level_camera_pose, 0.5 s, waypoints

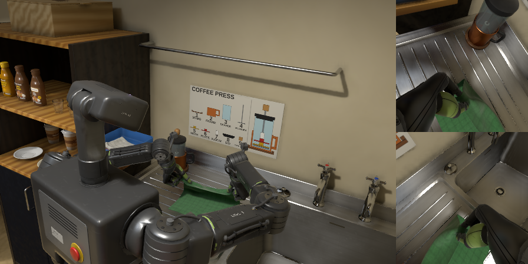R 166 746 1140, -44 73 52, 84 54 -4, 0, tips 13 38 125, 17 51 126, 7 45 63, -10 43 56, -22 42 51. L -14 747 1203, 78 63 5, 55 -64 -54, 0, tips 14 -35 125, 17 -47 124, 7 -45 63, -10 -43 56, -22 -42 51. Base. Camera 832, 2 40 92, 100 -4 0
R541686535456573552584554496000t500500500i500500500m500500500r500500500l500500500 L497687551578563505555436446000t500500500i500500500m500500500r500500500l500500500 B500500500

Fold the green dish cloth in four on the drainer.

R538693525455575549584554493000t504518494i503484494m500499501l500499501 L493694541577564502556435449000t502482494i503515493m500500501l501501501
